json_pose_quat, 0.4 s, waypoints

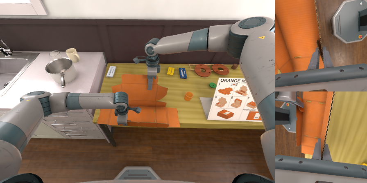R 616 -75 1002, -14 0 -99, 99 -4 -14, 3. L 451 79 847, 1 0 -100, -100 4 -1, 13. Base. Head 0 52. Camera 130 0 1585, 61 0 -79, 0 -100 0
{"right": {"position": [0.616, -0.075, 1.002], "rotation": [0.048, -0.721, -0.690, 0.050], "gripper": 0.003}, "left": {"position": [0.451, 0.079, 0.847], "rotation": [0.003, -0.693, 0.721, -0.006], "gripper": 0.013}, "base": [0.000, 0.000, 0.000], "head": [0.000, 0.906]}

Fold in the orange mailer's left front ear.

{"right": {"position": [0.612, -0.075, 0.990], "rotation": [0.057, -0.719, -0.691, 0.053], "gripper": 0.000}, "left": {"position": [0.469, 0.080, 0.863], "rotation": [0.000, -0.690, 0.723, -0.004], "gripper": 0.093}}
